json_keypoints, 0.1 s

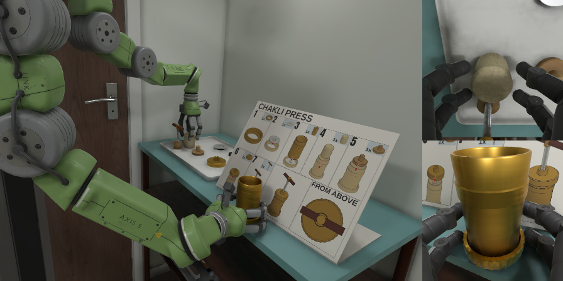R 462 -34 31, 70 69 -17, 70 -71 0, 58, tips 18 -36 147, 18 37 147, -18 45 146, -18 -43 146. L 390 532 59, 0 0 -100, 35 -94 0, 49, tips 19 33 147, 18 -32 147, -18 -33 147, -18 33 146. Base. Camera 219 -665 411, 21 93 -29, 98 -20 5
{"right": {"points": [378.5, -117.6, 51.4, 435.0, -6.7, 30.7, 489.6, -61.8, 30.5], "thumb": [18.2, -36.4, 146.8], "index": [18.4, 37.1, 146.7], "middle": [-18.4, 45.2, 146.3], "ring": [-18.4, -43.4, 146.2]}, "left": {"points": [389.3, 532.1, 179.1, 401.5, 499.5, 59.1, 377.5, 564.6, 59.1], "thumb": [18.5, 33.1, 146.6], "index": [18.4, -32.3, 147.0], "middle": [-18.4, -32.5, 146.9], "ring": [-18.4, 33.0, 146.5]}, "base": [0.0, 0.0, 0.000]}

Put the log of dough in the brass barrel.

{"right": {"points": [378.5, -117.4, 51.2, 441.6, -13.2, 30.6, 483.0, -54.9, 30.4], "thumb": [18.2, -12.4, 140.8], "index": [18.4, 7.1, 138.7], "middle": [-18.4, 12.1, 140.3], "ring": [-18.4, -10.4, 140.2]}, "left": {"points": [389.3, 532.1, 179.1, 399.9, 504.0, 59.1, 379.2, 560.2, 59.1], "thumb": [18.5, 28.1, 146.6], "index": [18.4, -26.3, 147.0], "middle": [-18.4, -27.6, 146.9], "ring": [-18.4, 28.0, 146.4]}, "base": [0.1, 0.0, 0.000]}
